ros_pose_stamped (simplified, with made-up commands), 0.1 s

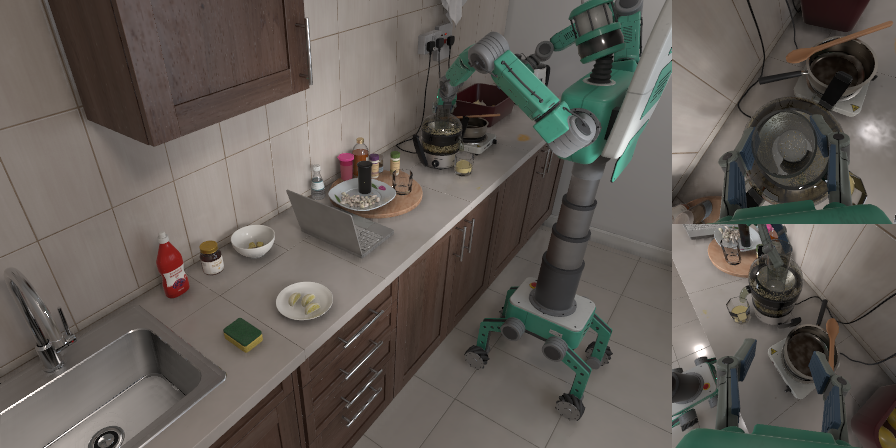R 473 -247 1209, 48 56 -68, 76 -64 0, 65. L 629 -6 1151, 41 -53 -74, -79 -62 0, 62. Base. Camera -369 1808 1875, 57 -62 -54, -75 -66 -4
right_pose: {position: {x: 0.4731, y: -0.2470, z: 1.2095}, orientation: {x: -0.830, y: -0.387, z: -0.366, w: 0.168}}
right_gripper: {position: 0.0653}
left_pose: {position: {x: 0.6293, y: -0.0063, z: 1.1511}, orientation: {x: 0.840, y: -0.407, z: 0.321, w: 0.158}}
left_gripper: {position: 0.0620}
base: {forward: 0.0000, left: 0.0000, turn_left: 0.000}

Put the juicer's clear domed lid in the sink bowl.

right_pose: {position: {x: 0.4735, y: -0.2472, z: 1.2093}, orientation: {x: -0.830, y: -0.386, z: -0.366, w: 0.169}}
left_pose: {position: {x: 0.6300, y: -0.0063, z: 1.1584}, orientation: {x: 0.840, y: -0.407, z: 0.321, w: 0.158}}
left_gripper: {position: 0.0525}
base: {forward: -0.0001, left: 0.0001, turn_left: 0.000}
